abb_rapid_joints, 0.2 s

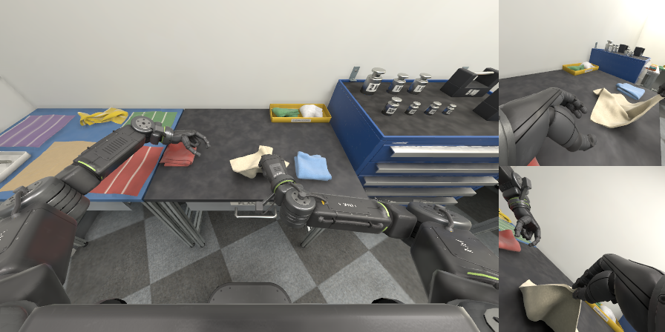R joints 48 43 -80 134 -22 -72 80, 479 -43 930, 64 18 -74, 71 20 67, 0, tips 12 33 105, 19 41 105, 7 44 107, -9 36 47, -19 35 43. L joints 61 45 -63 66 126 -61 -13, 583 177 901, -38 -67 -64, -87 50 0, 37, tips 13 -15 104, 20 -64 106, 5 -64 105, -8 -34 55, -18 -33 50. Torso joints 682. Base. Head 0 50. Camera 131 1 1347, 64 0 -77, 0 -100 0
T_ROB_R: MoveAbsJ [47.8,42.5,-79.9,133.9,-22.0,-72.4,79.5], vmax, fine, tool0;
T_ROB_R: g_MoveTo 0.0;
T_ROB_R: Set_thumb [11.7,33.0,105.5];
T_ROB_R: Set_index [18.8,41.1,105.2];
T_ROB_R: Set_middle [6.7,43.9,106.8];
T_ROB_R: Set_ring [-8.6,35.9,46.6];
T_ROB_R: Set_little [-18.5,35.3,42.7];
T_ROB_L: MoveAbsJ [60.5,44.7,-63.3,65.9,126.0,-60.8,-13.1], vmax, fine, tool0;
T_ROB_L: g_MoveTo 36.7;
T_ROB_L: Set_thumb [12.7,-14.7,104.5];
T_ROB_L: Set_index [20.2,-63.7,105.6];
T_ROB_L: Set_middle [5.1,-64.1,105.0];
T_ROB_L: Set_ring [-8.4,-33.7,55.3];
T_ROB_L: Set_little [-17.9,-32.8,49.9];
Set_torso [681.5];
Set_base [0.0,0.0,0.0];
Set_head [-0.1,50.1];

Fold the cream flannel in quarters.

T_ROB_R: MoveAbsJ [50.4,42.6,-79.0,133.5,-18.7,-72.5,79.2], vmax, fine, tool0;
T_ROB_R: Set_thumb [14.3,51.4,98.6];
T_ROB_R: Set_index [16.9,31.7,101.3];
T_ROB_R: Set_middle [4.1,33.7,101.5];
T_ROB_R: Set_ring [-9.0,35.3,47.1];
T_ROB_R: Set_little [-18.2,35.4,42.8];
T_ROB_L: MoveAbsJ [60.6,44.8,-63.3,66.0,126.0,-60.8,-13.0], vmax, fine, tool0;
T_ROB_L: g_MoveTo 36.8;
T_ROB_L: Set_thumb [12.8,-14.4,104.5];
T_ROB_L: Set_middle [5.1,-63.4,104.4];
T_ROB_L: Set_ring [-8.4,-33.7,55.1];
T_ROB_L: Set_little [-17.6,-32.8,49.9];
Set_base [0.0,-0.1,0.0];
Set_head [0.0,50.1];
